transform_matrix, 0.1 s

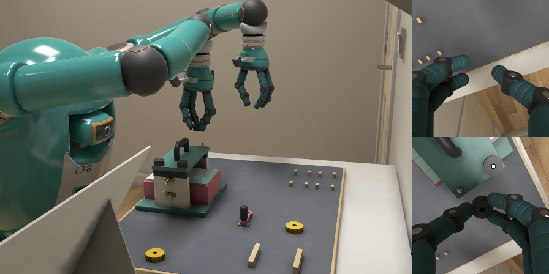R 353 160 977, -3 0 -100, -91 41 3, 14, tips 0 -16 145, 12 16 146, -12 15 147. L 443 317 1009, 0 0 -100, -95 31 0, 25, tips 0 22 146, 12 -20 147, -12 -21 147. Base. Camera 898 -932 1285, -42 87 -27, 90 43 -2
right matrix: -0.408 -0.912 -0.029 0.353 -0.913 0.408 -0.002 0.160 0.013 0.025 -1.000 0.977; gripper: 0.014; thumb: 0.000 -0.016 0.145; index: 0.012 0.016 0.146; middle: -0.012 0.015 0.147
left matrix: -0.309 -0.951 0.002 0.443 -0.951 0.309 0.000 0.317 -0.001 -0.002 -1.000 1.009; gripper: 0.025; thumb: 0.000 0.022 0.146; index: 0.012 -0.020 0.147; middle: -0.012 -0.021 0.147
base: 0.000 0.000 0.000

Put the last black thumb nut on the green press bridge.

right matrix: -0.252 -0.967 -0.028 0.356 -0.968 0.252 -0.007 0.158 0.013 0.025 -1.000 0.975; gripper: 0.000; thumb: 0.000 -0.003 0.139; index: 0.012 0.008 0.143; middle: -0.012 0.003 0.143
left matrix: -0.309 -0.951 0.000 0.442 -0.951 0.309 0.001 0.317 -0.001 0.000 -1.000 1.009
